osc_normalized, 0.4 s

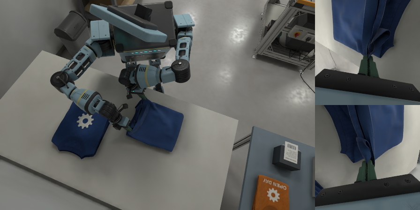R 578 -163 98, 28 41 -87, 43 75 49, 4. L 382 -48 98, 25 43 -87, -45 -74 -50, 3. Base. Camera 927 -90 1159, -41 10 -91, 16 99 4

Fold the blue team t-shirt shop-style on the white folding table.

[0.056, -0.049, 0.053, 0.000, 0.000, 0.000, 0.99, -0.035, 0.007, 0.051, 0.000, 0.000, 0.000, 0.99, 0.000, 0.000, 0.000]
